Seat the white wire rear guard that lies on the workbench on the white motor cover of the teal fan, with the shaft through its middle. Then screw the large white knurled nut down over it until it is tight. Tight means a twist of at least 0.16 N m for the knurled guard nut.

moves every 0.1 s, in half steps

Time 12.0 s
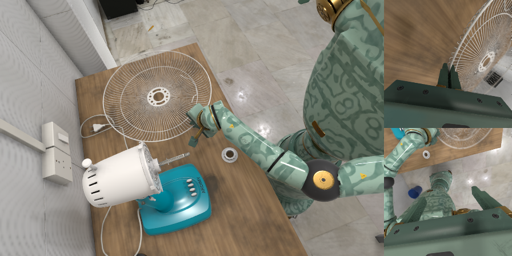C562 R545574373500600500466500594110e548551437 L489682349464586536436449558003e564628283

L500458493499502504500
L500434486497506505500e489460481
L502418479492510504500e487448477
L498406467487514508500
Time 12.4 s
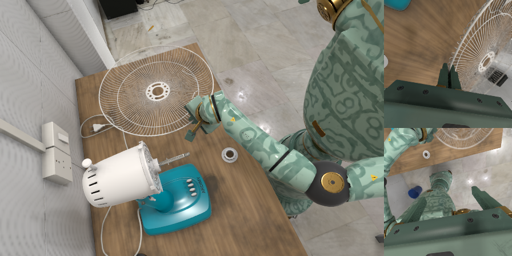C562 R545574373500600500466500594110e548551437 L489667345465588532441452565003e562619280

L496404459482518510500
L494404455480520508500
L495404453477522509500
L495408453476522511500
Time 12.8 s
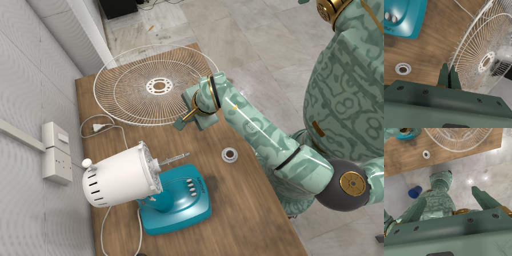C562 R545574373500600500466500594110e548551437 L488646335465591521456464582003e561606276

L495412456477520509500
L494416458477520509500
L496418459477522509500
L496420462477522509500
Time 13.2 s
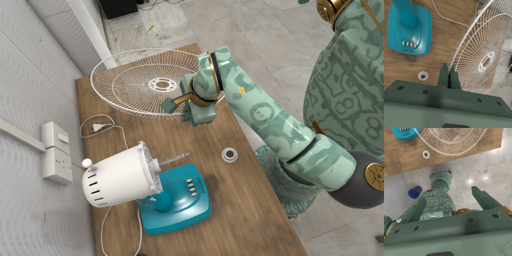C562 R545574373500600500466500594110e548551437 L487628325464593509473480594003e561594275

L497422465477522509500
L498424467476522508500
L499424468477520509500
L500426471477520509500
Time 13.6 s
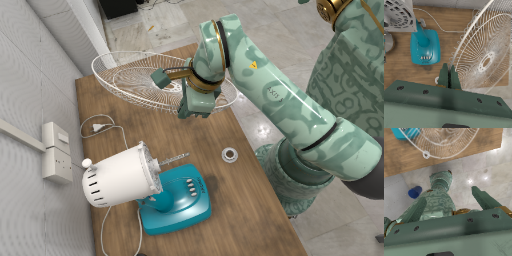C562 R545574373500600500466500594110e548551437 L486612318460592497490499600003e563584277

L502428472477522509500
L501432477477522509500
L503434478477520509500
L503434481477522509500
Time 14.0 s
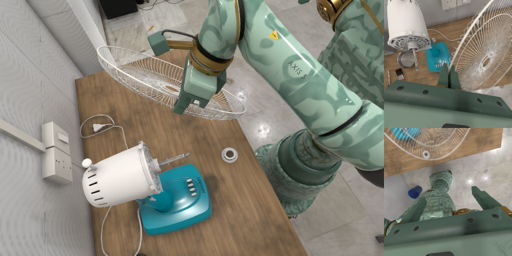C562 R545574373500600500466500594110e548551437 L487597312454588486508520598003e565576279

L505436482477522509500
L508438484476520508500
L509440487477520506500
L510442488477522506500
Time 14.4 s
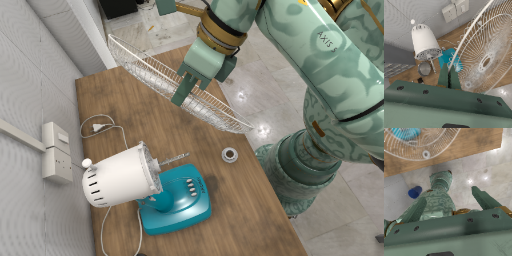C562 R545574373500600500466500594110e548551437 L488584309447582477523540589003e567570279

L510446488477522509500
L512448489477522509500
L514448490477522506500
L517452492477522506500
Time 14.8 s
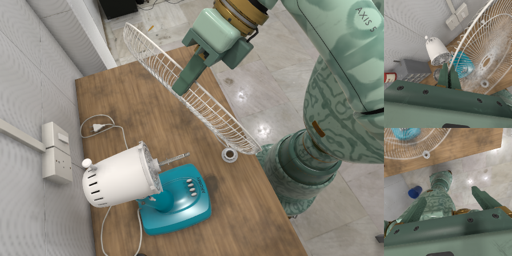C562 R545574373500600500466500594110e548551437 L491573306439574471535558573003e570566277

L517456492476522508500
L518458490477522506500
L519462489477522506500
L521466490476522508500
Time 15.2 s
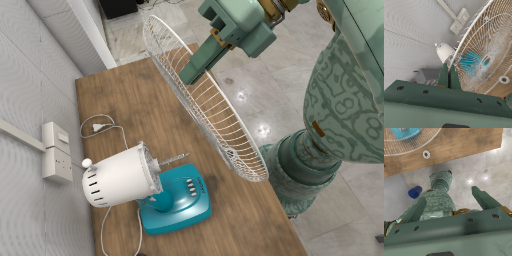C562 R545574373500600500466500594110e548551437 L495564304430564469543573553003e572563272

L524468489477520506500
L523470487477520506500
L523474484477522506500
L518480476480520506500
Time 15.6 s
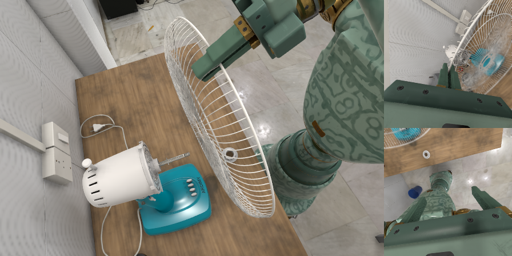C562 R545574373500600500466500594110e548551437 L499559301422555470547583530003e575563264

L515486469482516505500
L510490471488510504500
L507494478493506500500
L503496488
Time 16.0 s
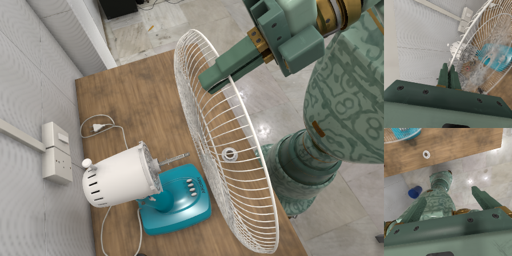C562 R545574373500600500466500594110e548551437 L501557295419551471548586519003e577565257

L502498497499500502500
L502498501499500502500
L502498501498500499500
hold
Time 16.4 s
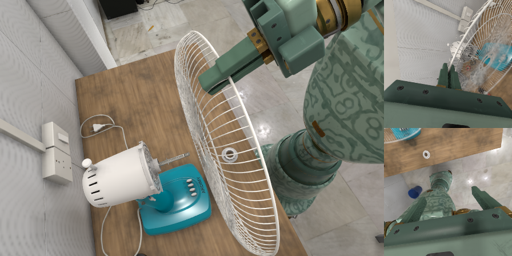C562 R545574373500600500466500594110e548551437 L501557295419551471548586518003e577565257

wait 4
L503498499
hold
hold
L492498494
L478498486
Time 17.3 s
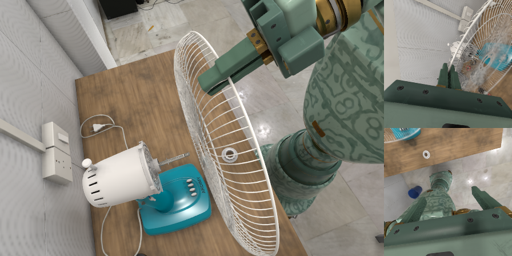C562 R545574373500600500466500594110e548551437 L500557294419551471548586518003e577566257

L466498482499502502500
L458498480
L451498480
L450498481
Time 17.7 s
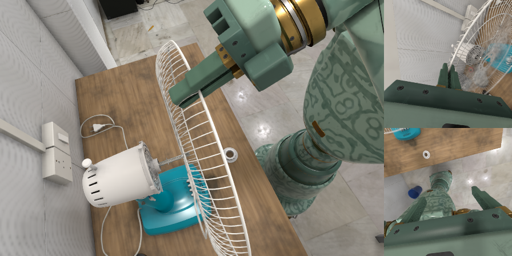C562 R545574373500600500466500594110e548551437 L491557290418550471547586517003e574569259

L452498482
L454498482
L466498487
L478496493
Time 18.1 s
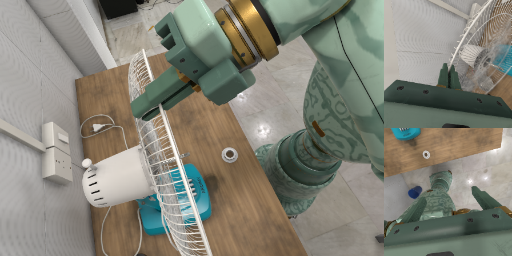C562 R545574373500600500466500594110e548551437 L480557286418550471547586517003e571570263

hold
L502496501
hold
hold
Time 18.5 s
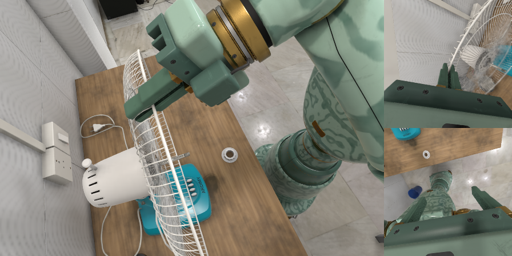C562 R545574373500600500466500594110e548551437 L479557286418550471547586517003e571570264

hold
hold
L497496498
L492496497
L491496499
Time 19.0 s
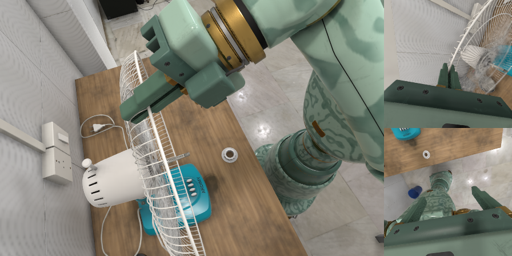C562 R545574373500600500466500594110e548551437 L478557285419550471547586517003e571570265

L493498500
L497498501499500502500
L498500499498500503500
L498500499498500506500
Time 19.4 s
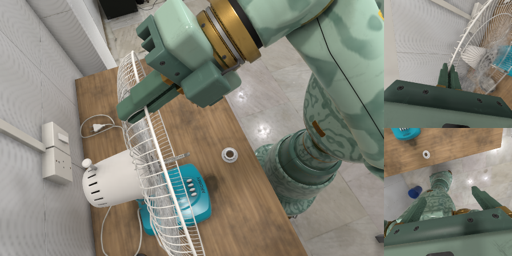C562 R545574373500600500466500594110e548551437 L477557285419550471547587517003e570570266

L497502498
L497500498498502506500
L497498498
L495496497498500506500
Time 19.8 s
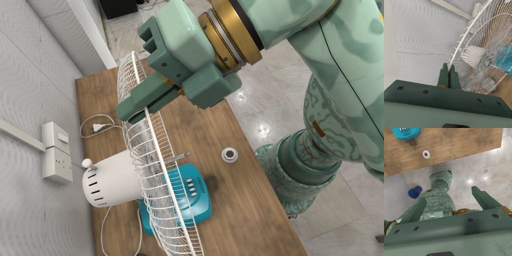C562 R545574373500600500466500594110e548551437 L477557285418550471547587517003e571570266

hold
L496496499
hold
hold
L498498499498500506500
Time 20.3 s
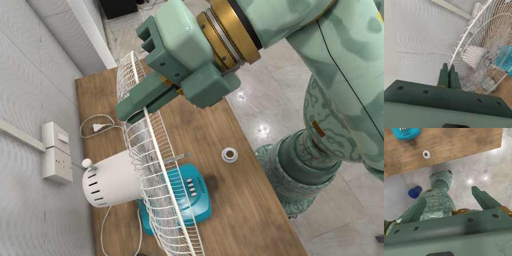C562 R545574373500600500466500594110e548551437 L477557285418550471547587517003e570570266

L500498500499500504500
hold
L498500499499500502527
hold
